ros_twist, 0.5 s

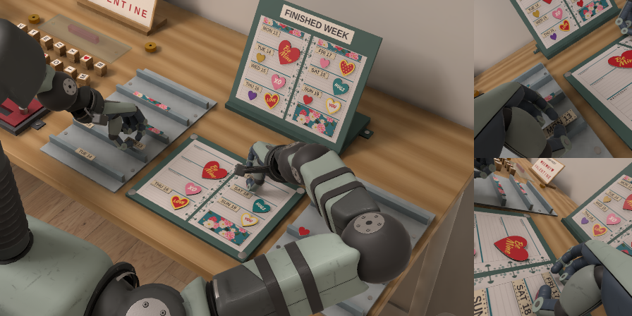R 527 -107 7, -10 38 -92, 87 49 10, 11, tips 14 23 91, 14 57 92, 5 37 62, -8 34 55. L 488 117 27, -5 -37 -93, -99 13 0, 3, tips 15 -26 91, 15 -48 92, 6 -37 58, -8 -35 51. Base. Camera -338 -545 1011, 63 34 -70, 47 -88 0

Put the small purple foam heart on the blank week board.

right_twist: {linear: {x: -0.082, y: -0.100, z: 0.045}, angular: {x: -0.04, y: 0.03, z: 0.03}}
right_gripper: {position: 0.013}
right_thumb: {thumb_x: 0.000, thumb_y: 0.000, thumb_z: 0.000}
right_index: {index_x: 0.000, index_y: 0.000, index_z: 0.000}
right_middle: {middle_x: 0.000, middle_y: 0.000, middle_z: 0.000}
right_ring: {ring_x: 0.000, ring_y: 0.000, ring_z: 0.000}
left_twist: {linear: {x: 0.041, y: -0.070, z: 0.006}, angular: {x: 0.00, y: 0.00, z: 0.00}}
left_gripper: {position: 0.000}
left_thumb: {thumb_x: 0.000, thumb_y: 0.000, thumb_z: 0.000}
left_index: {index_x: 0.000, index_y: 0.000, index_z: 0.000}
left_middle: {middle_x: 0.000, middle_y: 0.000, middle_z: 0.000}
left_ring: {ring_x: 0.000, ring_y: 0.000, ring_z: 0.000}
cmd_vel: {linear: {x: 0.000, y: 0.000}, angular: {z: 0.000}}
